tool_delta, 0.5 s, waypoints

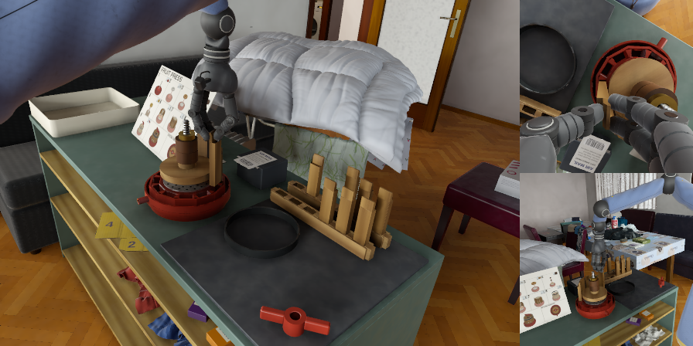R -96 373 912, -4 100 1, -90 -4 43, 2, tips 0 -13 175, 15 11 177, -15 12 177. Base. Camera 600, 3 47 88, 100 -6 0

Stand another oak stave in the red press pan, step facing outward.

R500500518500500500498t500527485i500478489m500479490 B500500500
